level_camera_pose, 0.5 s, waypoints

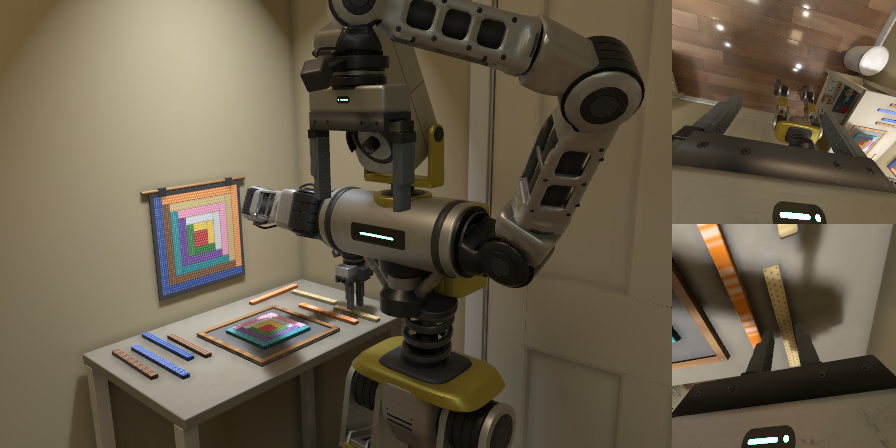R 38 591 1561, 0 100 0, 67 0 74, 30. L 24 118 660, 0 100 0, -72 0 69, 110. Base. Camera 628, -1 22 97, 100 3 0
R509648640500600500567500574030 L506529415500600500428500569110 B500500500

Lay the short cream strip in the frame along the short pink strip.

R510649641
